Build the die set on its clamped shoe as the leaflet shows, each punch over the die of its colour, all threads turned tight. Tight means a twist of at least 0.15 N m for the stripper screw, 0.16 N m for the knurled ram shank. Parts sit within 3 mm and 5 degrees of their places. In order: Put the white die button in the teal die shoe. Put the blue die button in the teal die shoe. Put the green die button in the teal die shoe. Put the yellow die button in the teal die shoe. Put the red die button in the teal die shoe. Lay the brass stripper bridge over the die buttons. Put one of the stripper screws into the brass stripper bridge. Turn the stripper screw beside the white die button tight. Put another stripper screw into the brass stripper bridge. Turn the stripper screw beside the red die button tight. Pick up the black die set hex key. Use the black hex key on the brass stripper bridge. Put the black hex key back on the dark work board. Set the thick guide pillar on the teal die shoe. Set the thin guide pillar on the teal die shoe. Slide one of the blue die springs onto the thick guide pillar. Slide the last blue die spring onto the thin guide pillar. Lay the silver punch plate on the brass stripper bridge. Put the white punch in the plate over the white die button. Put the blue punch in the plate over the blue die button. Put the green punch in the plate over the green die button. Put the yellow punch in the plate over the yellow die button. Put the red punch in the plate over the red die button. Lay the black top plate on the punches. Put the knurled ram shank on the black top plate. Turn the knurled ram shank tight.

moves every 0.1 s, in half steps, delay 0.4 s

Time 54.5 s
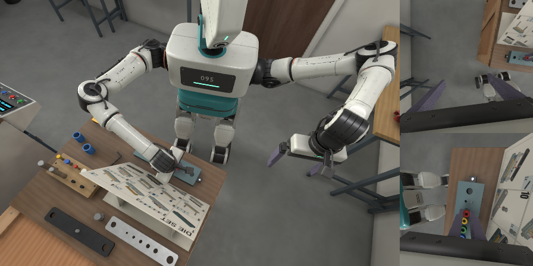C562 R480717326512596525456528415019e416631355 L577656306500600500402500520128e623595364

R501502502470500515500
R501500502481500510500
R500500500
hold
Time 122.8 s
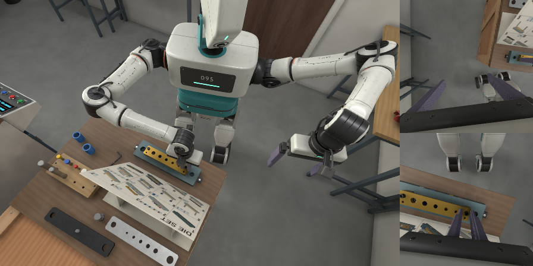C562 R489713325500600500597500475022e420633353 L577656306500600500402500520128e623595364

R500500500500400502500
R500500500500438500500
R500500500500478500500
hold
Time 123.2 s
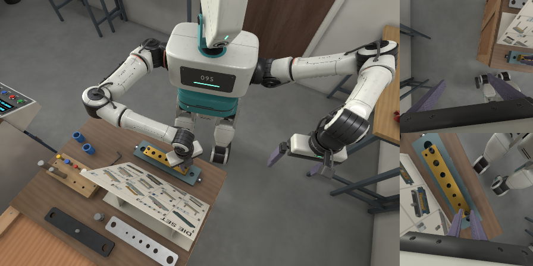C562 R489713325500600500584500553022e420634353 L577656306500600500402500520128e624595364

R500500500500500500478
hold
hold
hold
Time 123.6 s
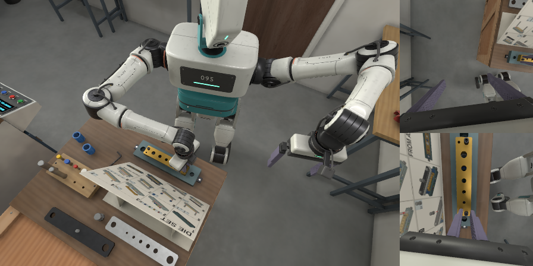C562 R489713325500600500558500581022e420635352 L577656306500600500402500520128e624595364

hold
hold
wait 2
R500500500500546500500
R500500500500592500500
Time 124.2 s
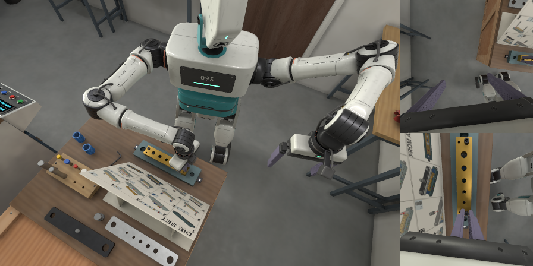C562 R489713325500600500558500581012e420635352 L577656306500600500402500520128e624595364

R500500500500606500500e502488500
R500500500500606500500
R500500500500606500500
R500500500500608500500
R500500500500608500500
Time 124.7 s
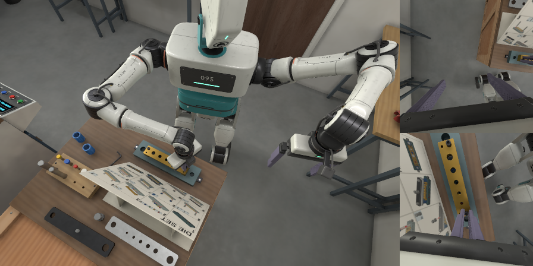C562 R489713325500600500582500557012e420635352 L577656306500600500402500520128e624595364

R500500500500608500500
R498500500500608500500e500488502
R498500500500606500500
R498500500500606500500
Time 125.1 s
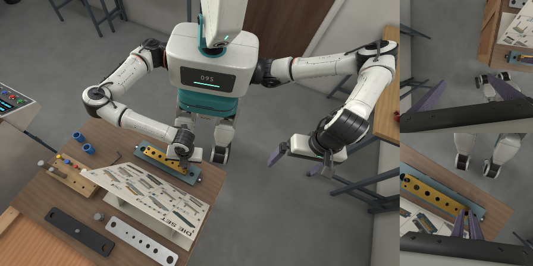C562 R489713325500600500598500480012e420633352 L577656306500600500402500520128e624595364

R498500500500608500500
R498500500500608502500
R498500501500608502500
R498500501500608500500e504486501
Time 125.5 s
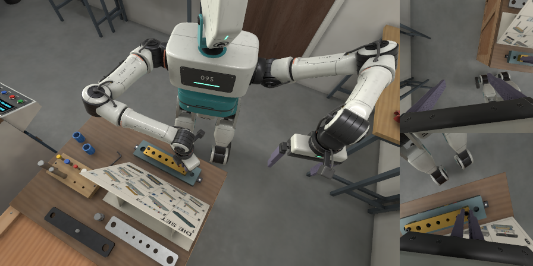C562 R489713325500600500553500415012e420632353 L577656306500600500402500520128e624595364

R498500501500608500500
R498500501500606500500
R498500501502606500500
R498500501502608500500
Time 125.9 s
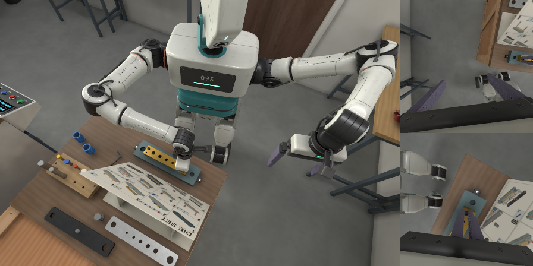C562 R489713325500600500474500403012e420631353 L577656306500600500402500520128e624595364

R500500502502608500500e508484500
R500500502500608502500
R500500502500608502500
R500500502500606500500
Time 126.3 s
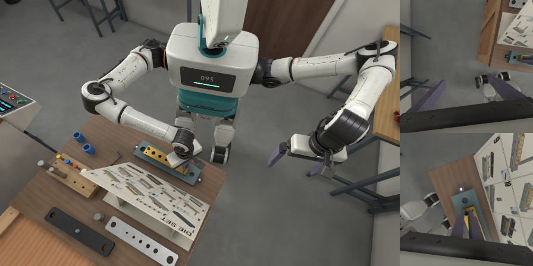C562 R489713325501600500412500452012e421628353 L577656306500600500402500520128e623595364

R500500502502606500500
R500500502502608500500
R500500502500608500500
R500500502500606500500e508480502
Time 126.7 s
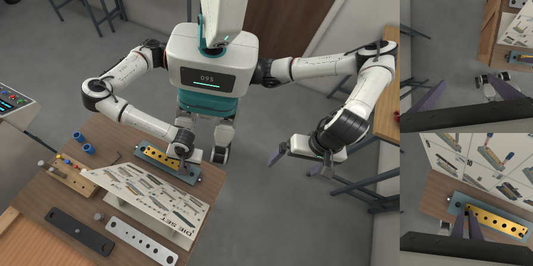C562 R489713325500600499405500532012e422625353 L577656306500600500402500520128e623595364

R500500502500600500510
R500500502500562500500
R500500500500522500500
hold
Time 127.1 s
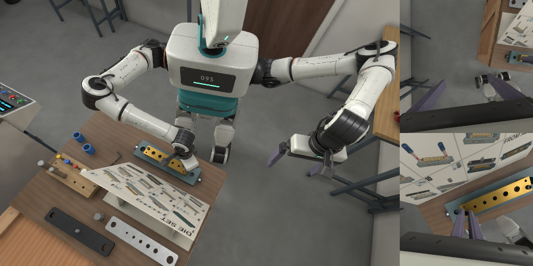C562 R489713325500600500458500591012e423623353 L577656306500600500402500520128e623595364

hold
hold
R500500500500492500500
R500500500500454500500
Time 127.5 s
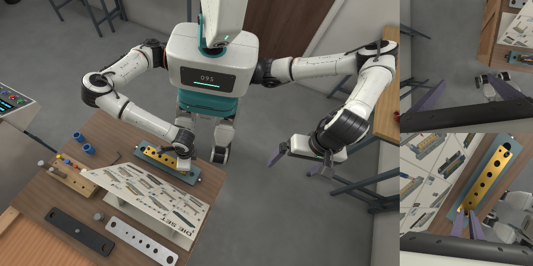C562 R489714325500600500505500600022e424620354 L577656306500600500402500520128e624595364

R500500500500414500500
R500500500500396500500
R500500500500394500500
R500500500500392500500
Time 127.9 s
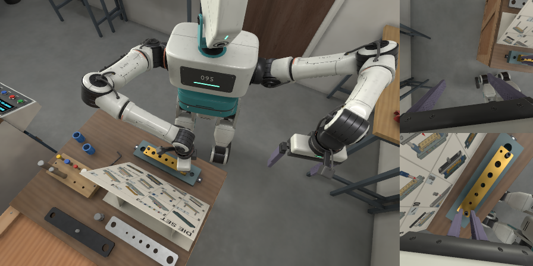C562 R489714325500600500498500600022e424620353 L577656306500600500402500520128e624595364

R500500500500392500500
R500500500500394500500e498508500
R498500500500394500500
R500500500500392500500
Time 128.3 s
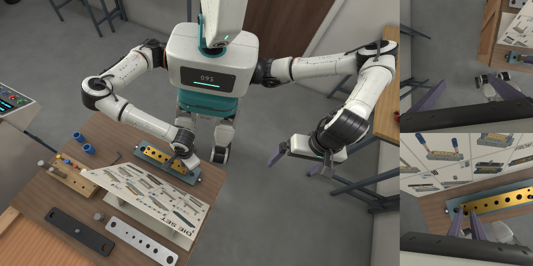C562 R489714325500600500429500570022e422624353 L577656306500600500402500520128e624595364

R500500500500392500500
R500500500500392500500
R500500500500392500500
R502500500500394500500e498506500
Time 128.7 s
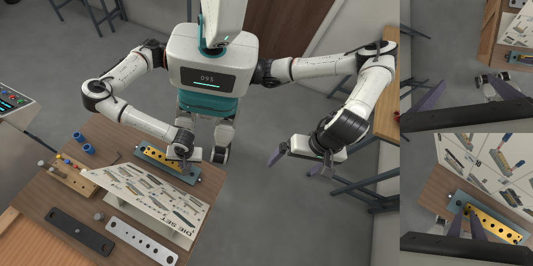C562 R489713325500600500400500496022e422626353 L577656306500600500402500520128e623595364

R500500500500394500500
R500500500500392500500
R500500500500392500500
R500500500500392500500e502504499
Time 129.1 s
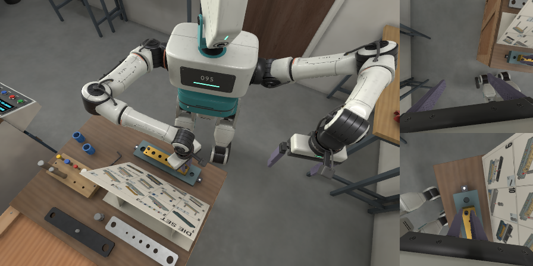C562 R489713325500600500434500425022e421629353 L577656306500600500402500520128e623595364

R500500500500392500500
R500500500500394500500
R500502500500394500500
R500500500500392500500
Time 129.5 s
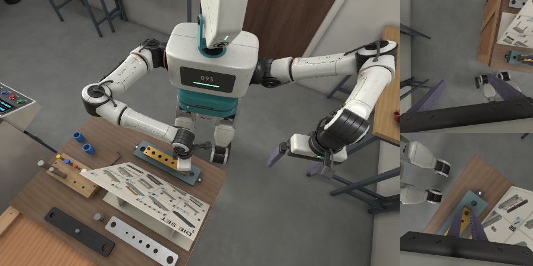C562 R489713325500600500510500400022e420631353 L577656306500600500402500520128e623595364

R500500500500392500500e500500500
R500500500500392500500
R500500500500394500500
R500500500500394500500
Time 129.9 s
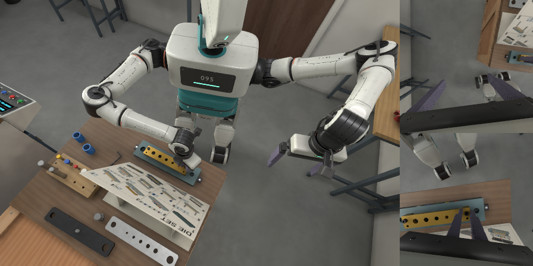C562 R489714325500600500579500439022e420633353 L577656306500600500402500520128e623595364

R500500500500392500500
R500500500500392502500
R498500500500400502500
R500500500500438500500
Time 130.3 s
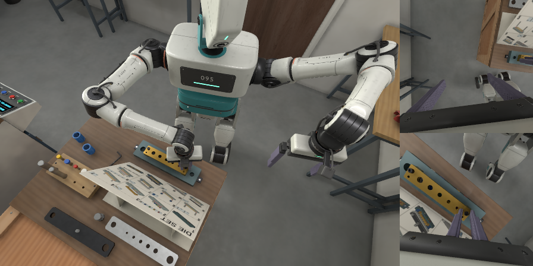C562 R489714325500600500599500515022e420634353 L577656306500600500402500520128e623595364

hold
R500500500500498500500
R500500500500500500478
hold
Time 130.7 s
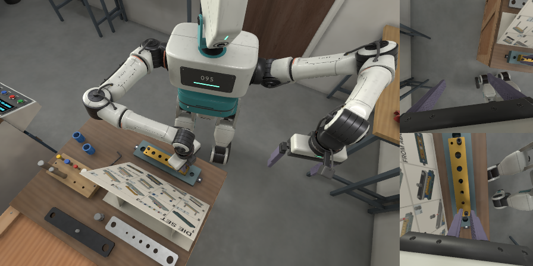C562 R489713325500600500562500579022e420636352 L577656306500600500402500520128e623595364

hold
hold
hold
hold
hold
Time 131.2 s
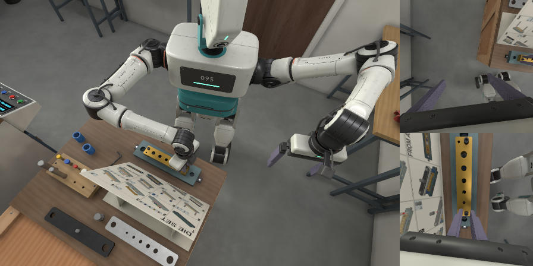C562 R489713325500600500559500581016e419636352 L577656306500600500402500520128e623595364

hold
R500500500500544500500e504490499
R500500500500590500500
R500500500500606500500
R500500500500608500500
R500500500500608500500
R500500500500606500500
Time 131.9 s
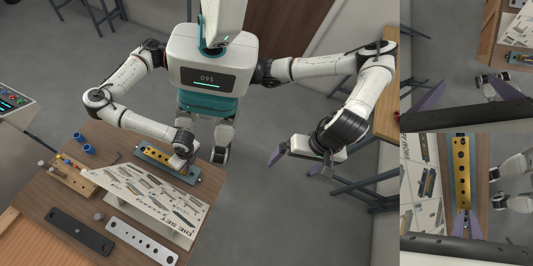C562 R489713325500600500569500573011e419635352 L577656306500600500402500520128e623595364

R498500500500606500500e502488500
R498500500500608500500
R498500500500608500500
R498500500500608500500
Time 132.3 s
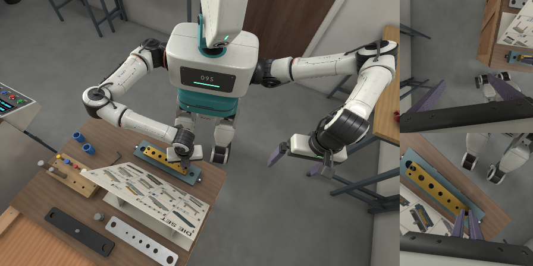C562 R489714325500600500600500500011e420634352 L577656306500600500402500520128e624595364

R498500500500608500500
R498500500500608500500e504486501
R498500501500608500500
R498500501500608500500
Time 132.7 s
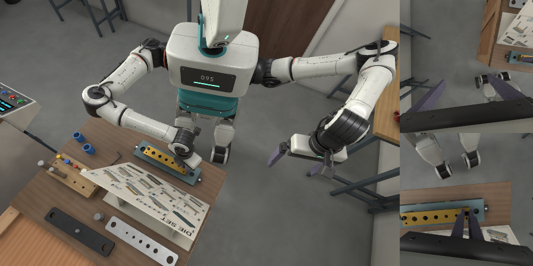C562 R489714325500600500569500427011e420633352 L577656306500600500402500520128e624595364

R498500501502606500500
R498500501502606500500
R498500501501608502500
R498500501500608502500
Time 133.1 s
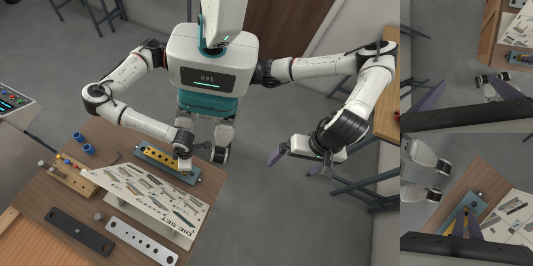C562 R489714325500600500494500400011e420631353 L577656306500600500402500520128e623595364

R498500501500608500500e504486501
R498500501500608500500
R500500502502606500500
R500500502502606500500
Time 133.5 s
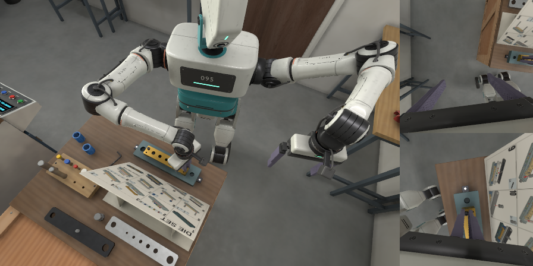C562 R489714325500600500423500436011e421629353 L577656306500600500402500520128e623595364

R500500502500608500500e506484501
R500500502500608500500
R500500502502608500500
R500500502502608500500
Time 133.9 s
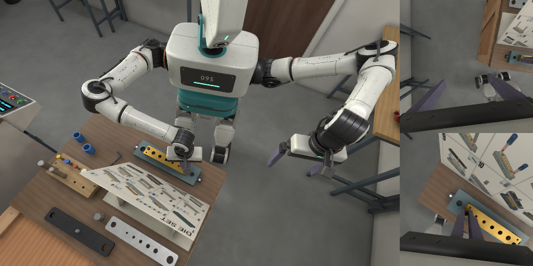C562 R489714325500600500401500512011e421627353 L577656306500600500402500520128e623595364

R500500502500606500500
R500500502500598500510e508482502
R500500502502562500500
R500500500502522500500
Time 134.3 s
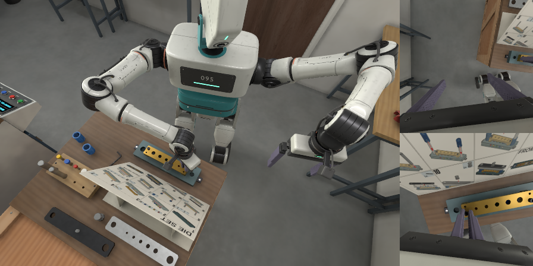C562 R489714325500600500441500581011e422624353 L577656306500600500402500520128e623595364

hold
R500500500500500500500
hold
hold
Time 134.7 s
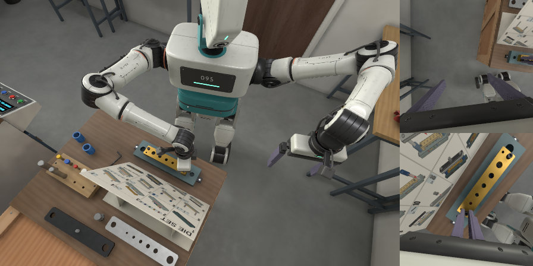C562 R489714325500600500503500600011e424621353 L577656306500600500402500520128e623595364

hold
R500500500500492500500
R500500500500454500500
R500500500500414500500
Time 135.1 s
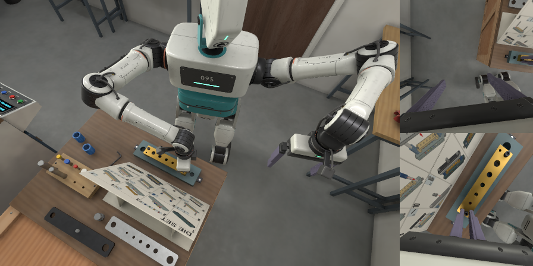C562 R489714325500600500505500600021e424621353 L577656306500600500402500520128e623595364

R500500500500396500500
R500500500500394500500
R500500500500394500500
R500500500500392500500
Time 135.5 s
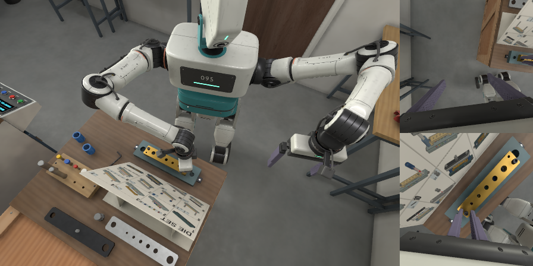C562 R489714325500600500481500598021e423622353 L577656306500600500402500520128e623595364

R500500500500392500500e498506500
R500500500500392500500
R500500500500392500500
R500500500500394500500
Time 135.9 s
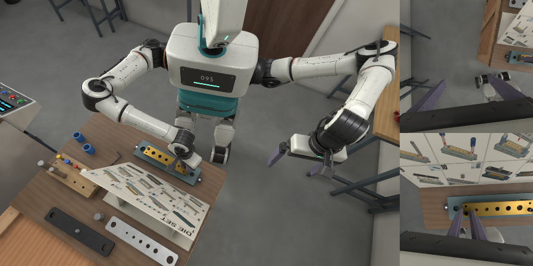C562 R489714325500600500416500554021e422625353 L577656306500600500402500520128e623595364

R500500500500394500500
R500500500500392498500
R500500500500392498500e496506501
R500502500500394500500
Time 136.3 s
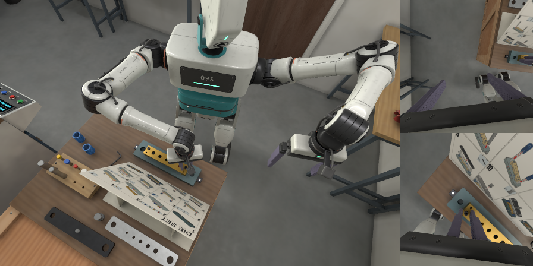C562 R489714325500600500403500476021e422628353 L577656306500600500402500520128e623595364

R500500500500392500500
R500500500500392500500
R500500500500394500500
R500500500500394500500
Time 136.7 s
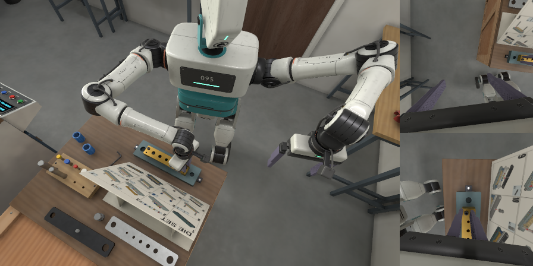C562 R489714325500600500451500413021e420630353 L577656306500600500402500520128e623595364

R500500500500392500500e500502500
R500500500500392500500
R500500500500392500500
R500500500500392500500
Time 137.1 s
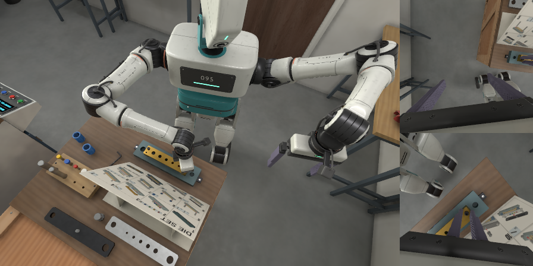C562 R489714325500600500530500404021e420632353 L577656306500600500402500520128e623595364

R500500500500394500500
R500500500500394500500e500500500
R500500500500392500500
R500500500500392500500
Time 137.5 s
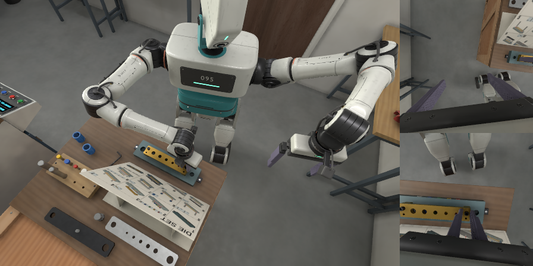C562 R489714325500600500590500456021e420633353 L577656306500600500402500520128e623595364

R500500500500392500500
R500500500500400500500
R500500500500438500500
hold
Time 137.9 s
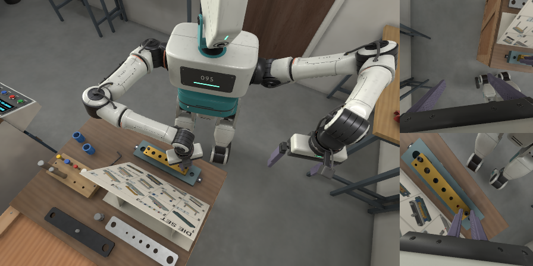C562 R489714325500600500593500536021e420634353 L577656306500600500402500520128e623595364

hold
R500500500500500500478
hold
hold
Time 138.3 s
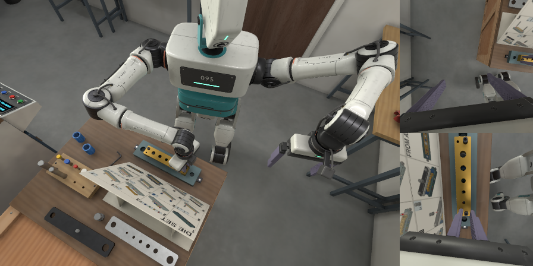C562 R489714325500600500559500581021e419636352 L577656306500600500402500520128e623595364

hold
hold
hold
R500500500500546500500
R500500500500592500500e502488500
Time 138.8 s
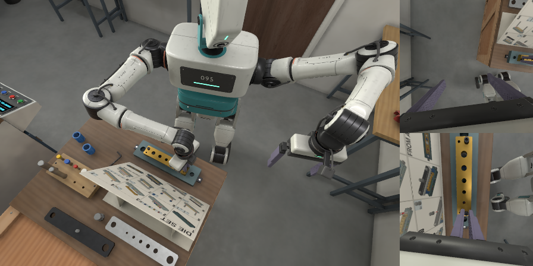C562 R489714325500600500558500581012e419636352 L577656306500600500402500520128e623595364

R500500500500606500500
R500500500500606500500
R500500500500606500500
R500500500500608500500
R500500500500608500500
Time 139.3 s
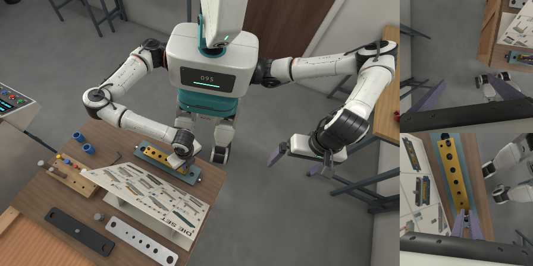C562 R489714325500600500582500557012e420635352 L577656306500600500402500520128e623595364

R498500500500608500500
R498500500500608500500e502488500
R498500500500606500500
R498500500502606500500
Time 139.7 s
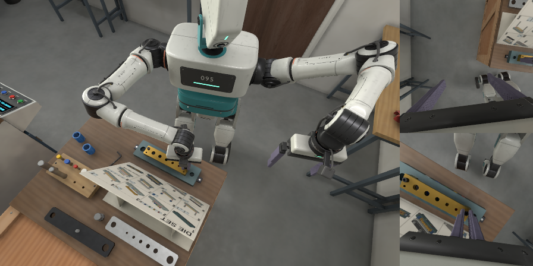C562 R489714325500600500598500480012e420634353 L577656306500600500402500520128e623595364

R498500500502608500500
R498500500500608502500
R498500501500608502500e504484501
R498500501500608500500
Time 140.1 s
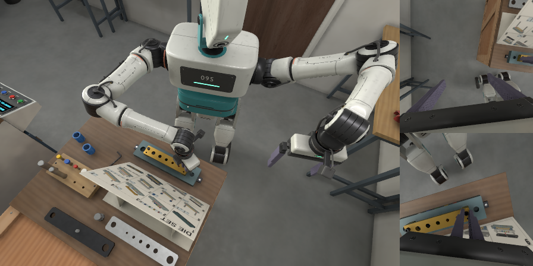C562 R489714325500600500553500415012e420632353 L577656306500600500402500520128e624595364

R498500501500608500500
R498500501500606500500
R498500501502606500500
R498500501502608500500
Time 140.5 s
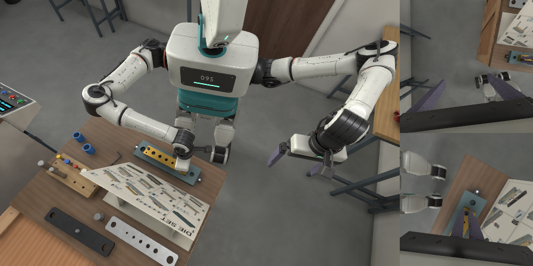C562 R489714325500600500474500403012e421631353 L577656306500600500402500519128e623595364

R500500502502608500500e506486499
R500500502500608502500
R500500502500608502500
R500500502502606500500
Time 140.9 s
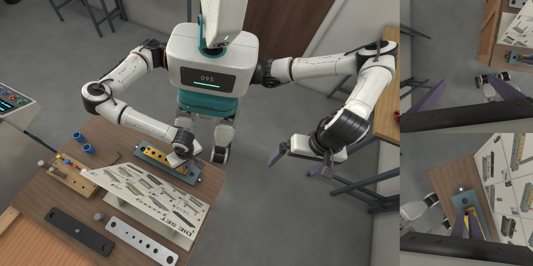C562 R489714325501600500412500452012e421629353 L577656306500600500402500520128e623595364

R500500502502606500500
R500500502500608500500e506484501
R500500502500608500500
R500500502500608500500
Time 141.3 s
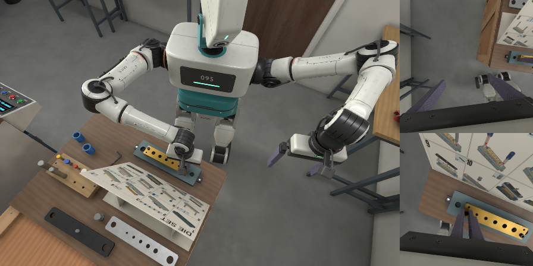C562 R489714325500600499405500532012e422626353 L577656306500600500402500520128e624595364

R500500502500600500510
R500500502500562500500
hold
hold
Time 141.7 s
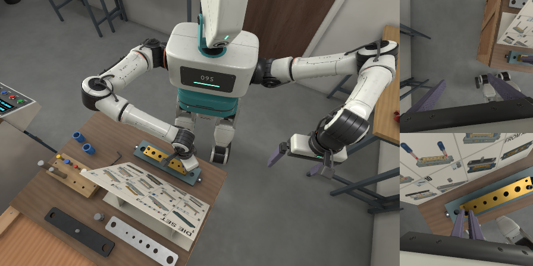C562 R489714325500600500458500591012e423624353 L577656306500600500402500520128e624595364

R500500498500492500500
R500500498500454500500
R500500500500414500500
R500500500500396500500e496510499
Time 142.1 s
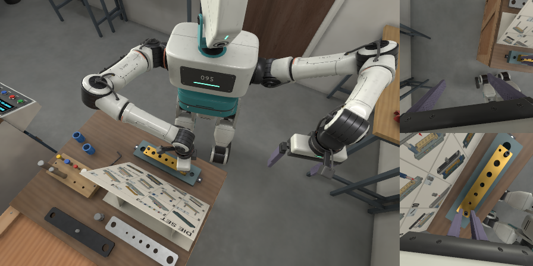C562 R489714325500600500505500600022e423622353 L577656306500600500402500520128e624595364

R500500500500394500500
R500500498500394500500
R500500500500392500500
R500500500500392500500
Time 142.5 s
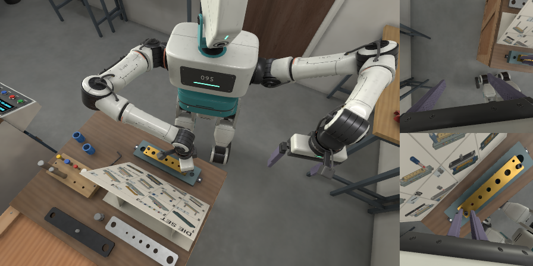C562 R489714325500600500471500596022e423624353 L577656306500600500402500520128e624595364

R500500500500392500500
R500500500500394500500e498508500
R500500500500394500500
R500500500500392500500
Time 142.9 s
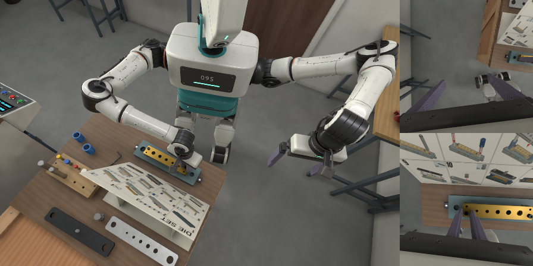C562 R489714325500600500411500545022e422626353 L577656306500600500402500520128e624595364

R500500500500392500500
R500500500500392500500
R500500500500392500500e502504499
R500500500500394500500
